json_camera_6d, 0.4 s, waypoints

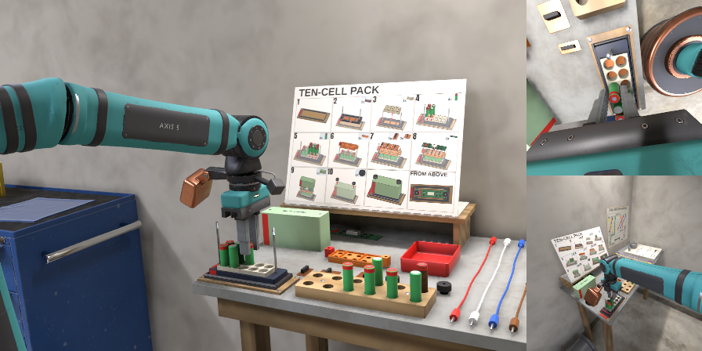R -28 143 1095, 6 98 19, -51 19 -84, 23. Base. Camera 412, -7 -98 -19
{"arm": {"position": [-0.028, 0.143, 1.095], "rotation": [0.859, 0.041, -0.510, -0.508, 0.194, -0.840], "gripper": 0.023}, "base": [0.000, 0.000, 0.000]}

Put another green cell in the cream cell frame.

{"arm": {"position": [-0.029, 0.128, 1.092], "rotation": [0.859, 0.041, -0.510, -0.508, 0.193, -0.840], "gripper": 0.023}, "base": [0.000, 0.000, 0.000]}
